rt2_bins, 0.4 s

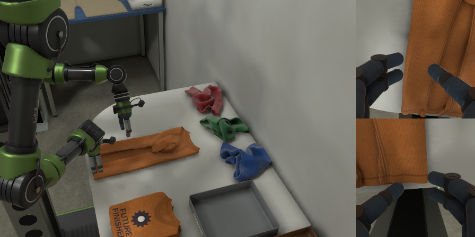R 159 -48 66, 1 0 -100, 0 -100 0, 30, tips 0 -24 146, 12 23 146, -12 23 147. L 306 93 82, 1 0 -100, 3 -100 0, 30, tips 0 24 146, 12 -23 147, -12 -23 147. Base. Camera 147 -1087 1152, 23 72 -65, 95 -30 0

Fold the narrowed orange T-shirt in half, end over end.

0 127 127 124 128 128 128 197 128 128 128 128 128 128 128 127 127 72 129 123 128 128 128 195 128 128 128 128 128 128 128 128 128 128 128 128
